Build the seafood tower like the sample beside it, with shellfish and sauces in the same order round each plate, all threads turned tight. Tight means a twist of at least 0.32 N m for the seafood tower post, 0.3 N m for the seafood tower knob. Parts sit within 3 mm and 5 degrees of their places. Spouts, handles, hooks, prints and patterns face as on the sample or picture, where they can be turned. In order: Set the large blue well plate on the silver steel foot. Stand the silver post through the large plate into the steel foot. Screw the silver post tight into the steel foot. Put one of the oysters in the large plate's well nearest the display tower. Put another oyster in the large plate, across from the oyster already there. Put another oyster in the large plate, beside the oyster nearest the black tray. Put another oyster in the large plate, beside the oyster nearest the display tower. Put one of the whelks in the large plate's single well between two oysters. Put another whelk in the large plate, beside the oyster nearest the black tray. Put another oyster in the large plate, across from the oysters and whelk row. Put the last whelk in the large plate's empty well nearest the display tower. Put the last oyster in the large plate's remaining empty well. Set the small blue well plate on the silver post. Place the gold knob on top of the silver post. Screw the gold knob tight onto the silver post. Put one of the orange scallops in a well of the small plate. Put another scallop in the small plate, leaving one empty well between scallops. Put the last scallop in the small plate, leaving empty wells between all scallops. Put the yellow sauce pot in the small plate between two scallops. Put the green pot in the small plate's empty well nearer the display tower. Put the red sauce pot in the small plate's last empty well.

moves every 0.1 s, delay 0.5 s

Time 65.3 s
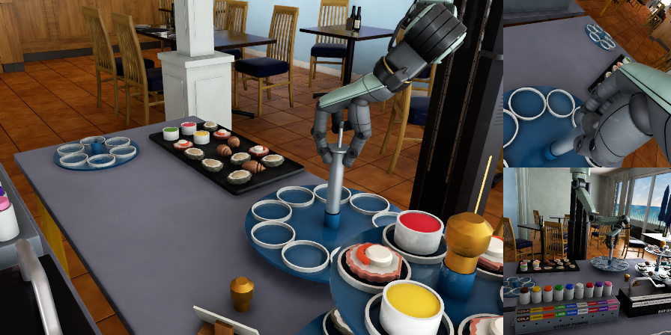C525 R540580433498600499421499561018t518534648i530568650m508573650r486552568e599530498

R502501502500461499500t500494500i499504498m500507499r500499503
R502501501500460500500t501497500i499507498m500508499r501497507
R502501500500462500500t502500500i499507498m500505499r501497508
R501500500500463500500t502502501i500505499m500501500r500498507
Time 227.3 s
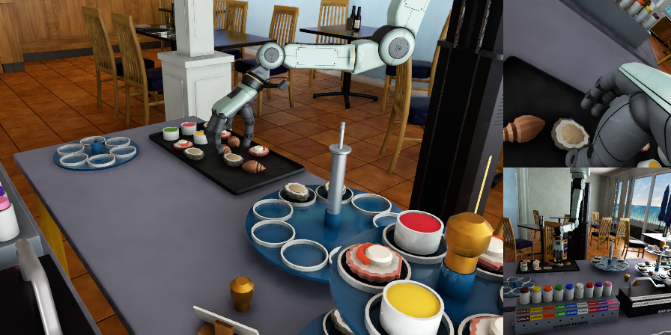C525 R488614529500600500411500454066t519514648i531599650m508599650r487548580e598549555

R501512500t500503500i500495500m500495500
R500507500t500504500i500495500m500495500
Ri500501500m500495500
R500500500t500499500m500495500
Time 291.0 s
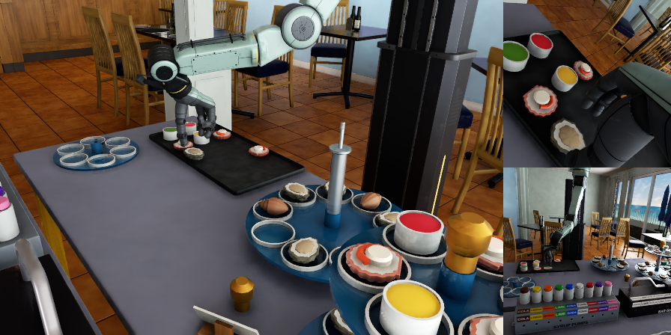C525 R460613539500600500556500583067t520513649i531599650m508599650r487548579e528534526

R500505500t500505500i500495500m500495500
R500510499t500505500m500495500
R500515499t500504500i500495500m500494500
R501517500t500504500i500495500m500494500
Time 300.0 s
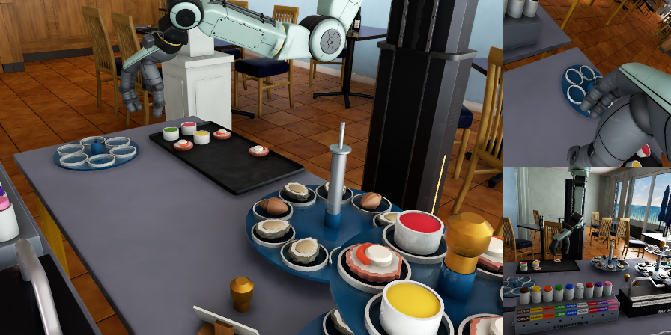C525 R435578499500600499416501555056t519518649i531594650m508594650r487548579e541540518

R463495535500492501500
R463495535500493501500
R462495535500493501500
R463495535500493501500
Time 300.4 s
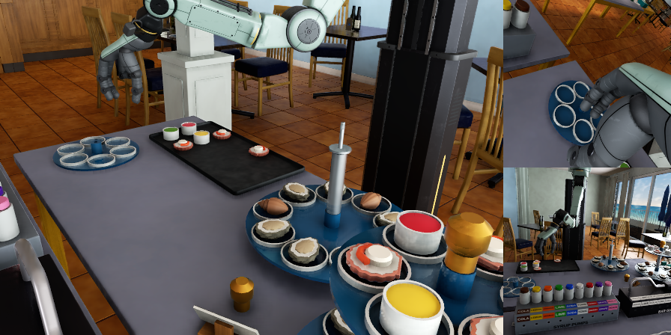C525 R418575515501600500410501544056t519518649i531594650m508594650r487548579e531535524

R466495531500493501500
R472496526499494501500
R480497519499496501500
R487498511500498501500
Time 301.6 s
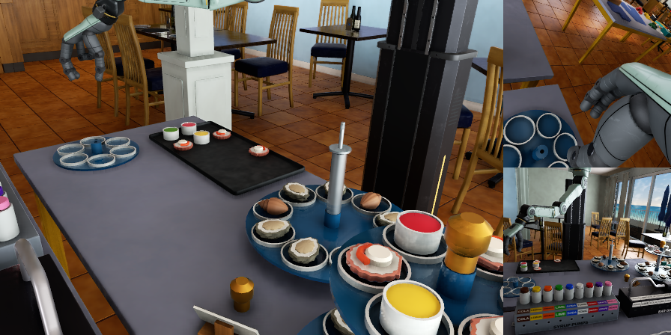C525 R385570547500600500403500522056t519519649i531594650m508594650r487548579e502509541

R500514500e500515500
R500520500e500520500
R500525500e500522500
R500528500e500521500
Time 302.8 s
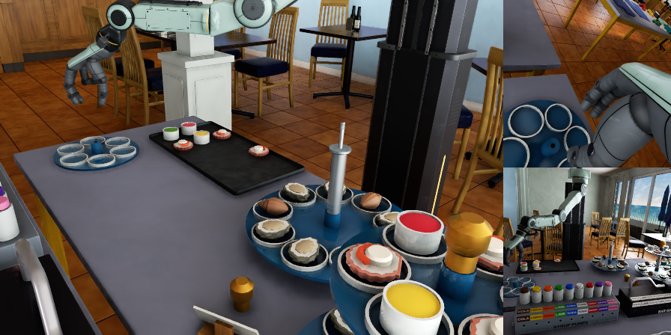C525 R385589547500600500403500522056t519519649i531594650m508594650r487548579e502524541

R500520500e501522500
R500521500e501522500
R500521500e501522500
R500517500e501522500
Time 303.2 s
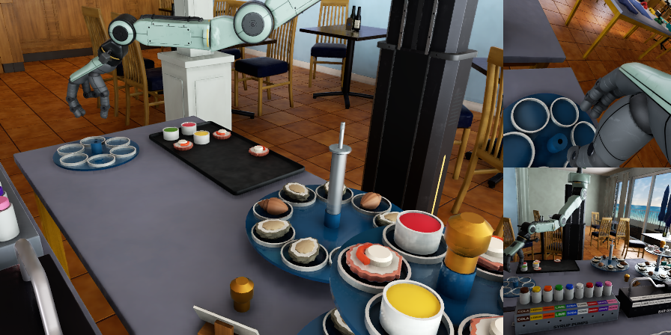C525 R385597547500600500402500522056t519519649i531594650m508594650r487548579e502534541

R500511500e501518500
R500505500
hold
hold
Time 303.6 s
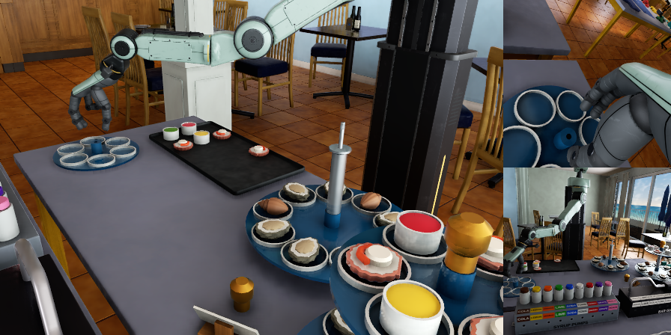C525 R385608547500600500403500522056t519519649i531594650m508594650r487548579e502543541

hold
hold
R501506499t500502500i500497500m500497500
R501510499t500505500i500495500m500494500
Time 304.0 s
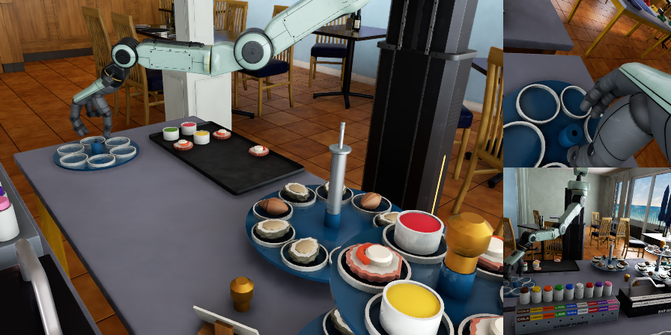C525 R385612547500600500402500522056t519519649i531594650m508594650r487548579e502551541

R500512500i500495500
R499511500t500504500i500494500m500494500
R500512500t500504500i500494500m500494500
R500512500t500504500i500494500m500494500
R500512500t500504500i500494500m500494500
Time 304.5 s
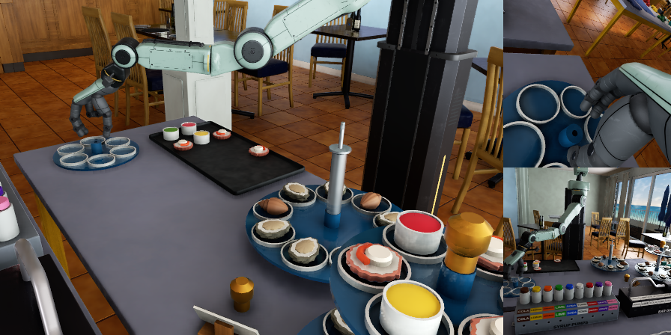C525 R385613547500600500403500522056t520519649i530594650m508594650r487548579e502550541

R500510500t500504500i500494500m500494500
R500506500t500504500i500494500m500494500
Rt500505500i500494500m500494500
Rt500505500i500494500m500494500
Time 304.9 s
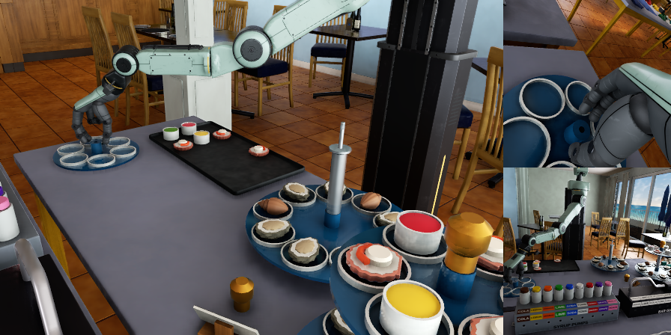C525 R385618547500600500403500522043t520524649i530586650m508586650r487548579e501549541

Rt500505500i500499499m500499499
R501500500t500501499i500498499m500498499
Rt500510497i499494498m500494497r500500499
Rt501518495i499489497m499489496r500500496
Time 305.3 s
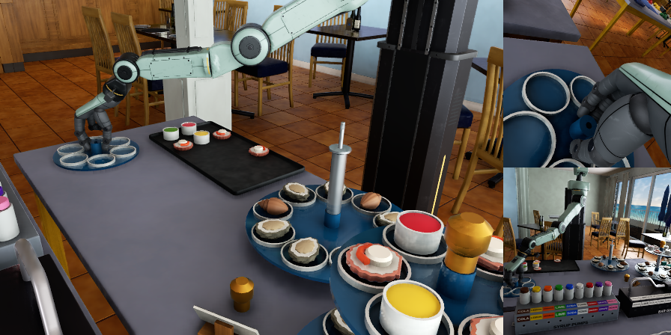C525 R385623547500600500402500522031t520529649i530579650m508578650r487548579e500548541

Rt502524493i498487496m499487495
Rm499489495r500500496
Rt502524493m500489495r500500497
Rr500500497
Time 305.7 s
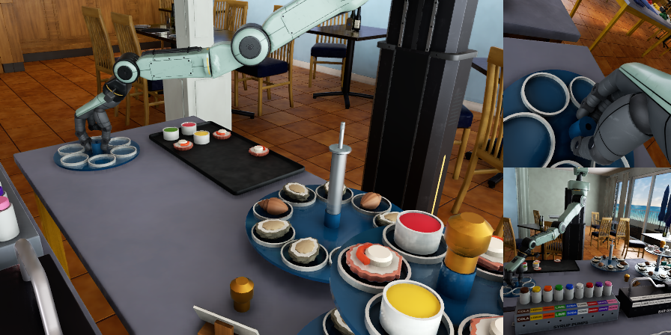C525 R385623547500600500403500522025t520532649i531576650m508576650r487548579e500548541

Rr500500497
Rr500501497
hold
Rr500501497
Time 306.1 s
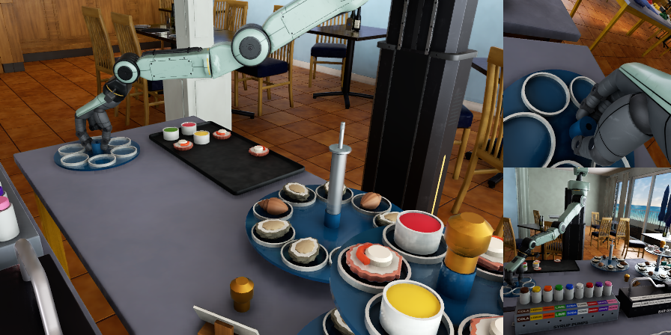C525 R385623547500600500402500522021t520533648i531574650m508573650r487548575e500548541

hold
R500499500
Rr499502499
hold
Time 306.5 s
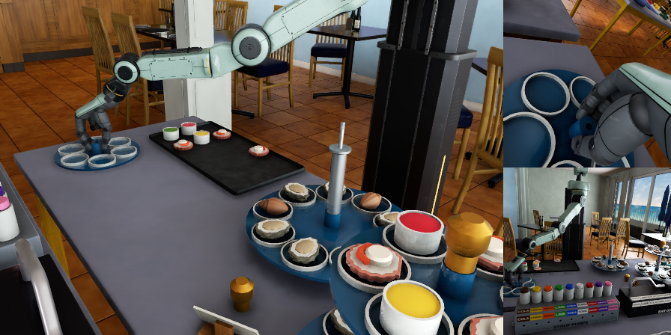C525 R385623547500600500403500522021t520534648i531574650m508573650r487548572e500548541

hold
R500491500
R501485499500499500500
R506480495500497501500
R515477492500496501500
R522479488500494500500
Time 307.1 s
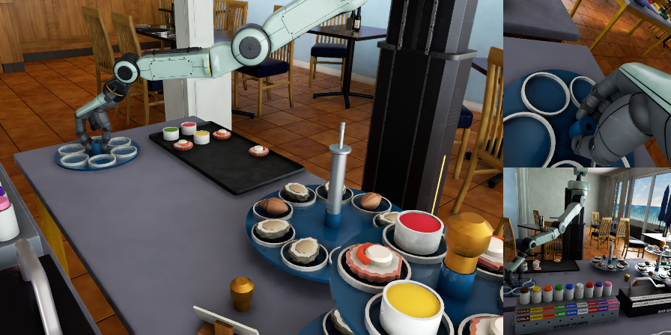C525 R385623547500600500403500522021t520534648i531574650m508573650r486551568e500548541

R526481485500492500500
R529485483500492500500
R533486481500490500500
R539487478500488499500
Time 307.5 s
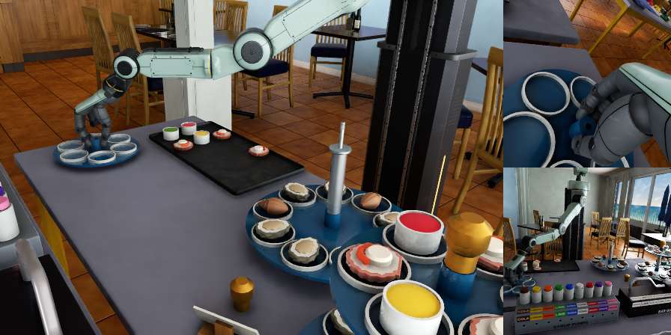C525 R386619546500600500402500520021t520534648i531574650m508573650r486551568e503552541

R543486476499488499500
R545485475499487499500
R545485474500486499500
R545486473500486499500
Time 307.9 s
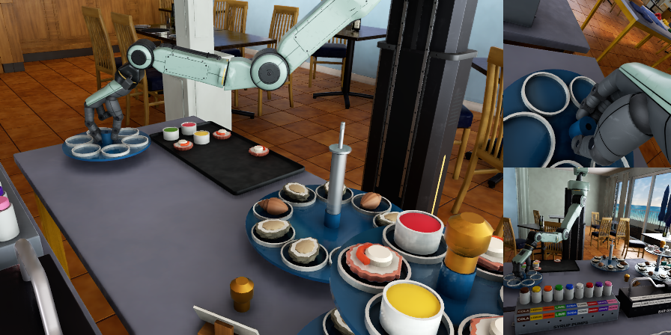C525 R397612540499600500401499510021t520534648i531574650m508573650r486551568e514565539

R546487473500486499500
R547488474500486499500
R547488474499486499500
R546489474499486499500
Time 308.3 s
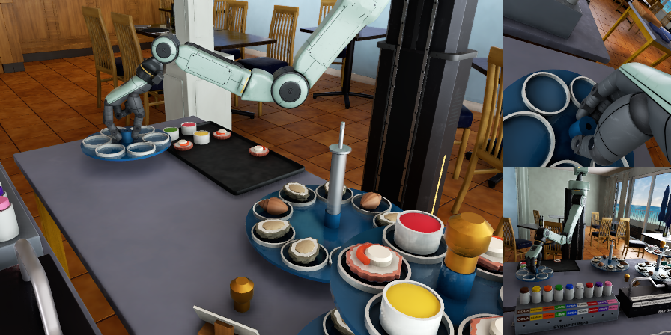C525 R416607530499600500400499491021t520534648i531574650m508573650r486551568e528576537

R546490473500486498500
R546491473500486498500
R547491473500486499500
R547492473499486499500
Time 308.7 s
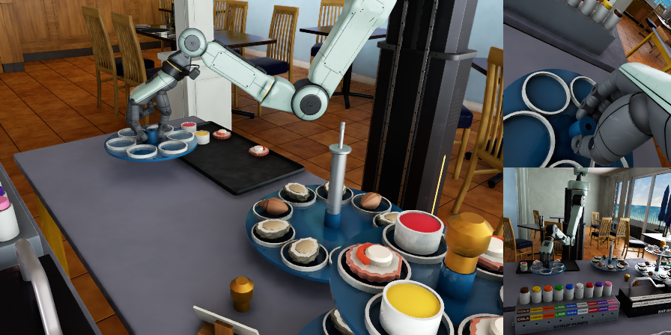C525 R436602518498600501404499471021t520534648i531574650m508573650r486551568e541584535

R547493473499486499500
R547494473500486499500
R547494473500486499500
R547495473499486499500
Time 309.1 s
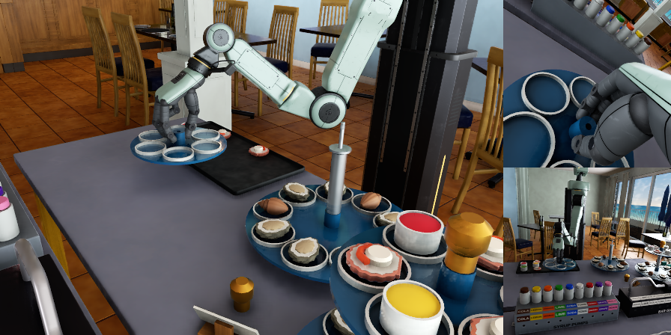C525 R457599506499600500413499451021t520534648i531574650m508573650r486551568e553588534

R547496473499486499500
R547496473500486499500
R547496473500486499500
R546497473499486499500
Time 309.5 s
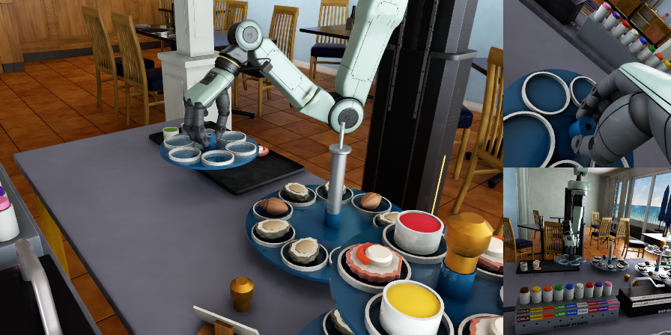C525 R477596495499600500425499434021t520534648i531574650m508573650r486551568e564592533

R543497476499487499500
R537496479500489499500
R529497484500491499500
R519497488499494499500
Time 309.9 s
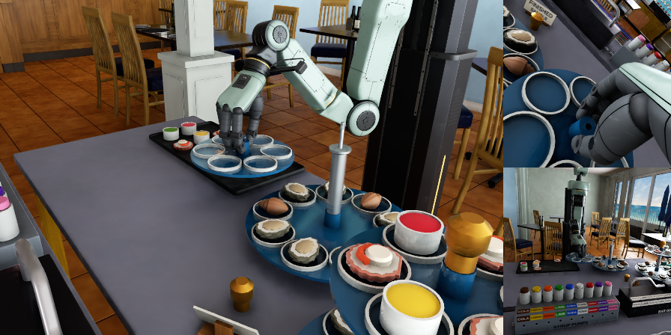C525 R498595483499600500440499420021t520534648i531574650m508573650r486551568e574593533

R511498493499497499500
R504498497
R501498499500499499500
R500497500
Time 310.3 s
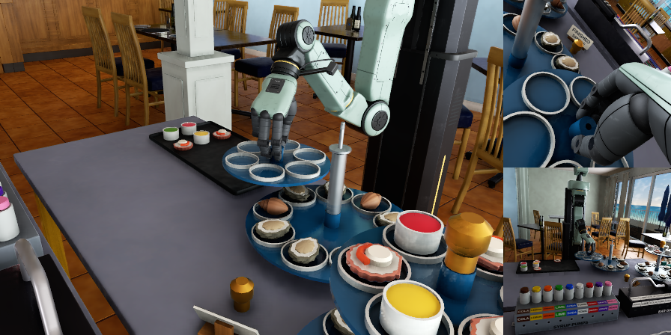C525 R515595473499600500455500411021t520534648i531574650m508573650r486551568e581594535

hold
hold
R500496500
R500491500e499494499
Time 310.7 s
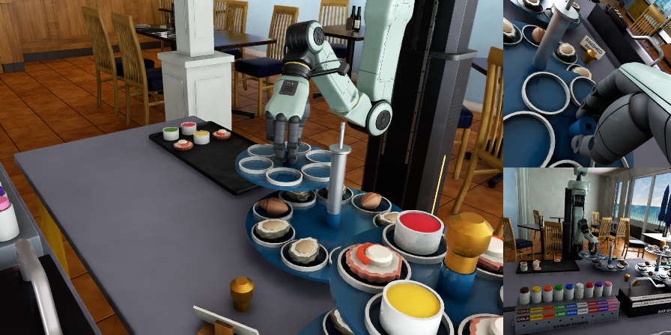C525 R523595469499600500462500408021t520534648i531574650m508573650r486551568e583594536

R501484500e500486500
R501477500e499480499
R501472501e496479497
R500472501e495479497
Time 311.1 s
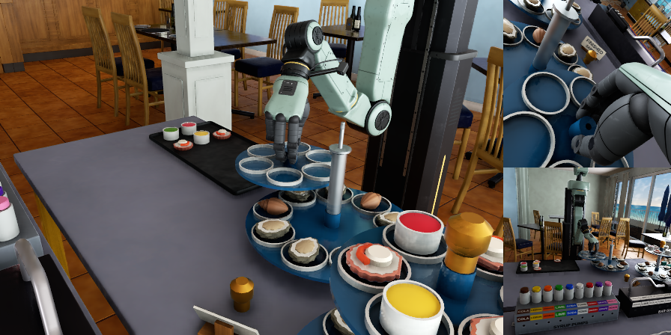C525 R522594469500600500463500407021t520534648i531574650m508573650r486551568e582594535

R500474500e496479497
R500476500e498479499
R500476500e498479499
R500477500e499479499
